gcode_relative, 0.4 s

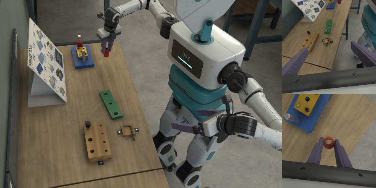R 257 -524 100, 1 -22 -97, -100 -7 0, 31. L 361 277 320, 9 -82 -57, -100 -5 -8, 128. Base. Camera 1033 856 1220, -45 -59 -68, -83 56 6

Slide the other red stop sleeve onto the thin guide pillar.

T1 G91 G1 X73.5 Y-29.2 Z49.3 A0.0 B0.2 C20.9 S21.3
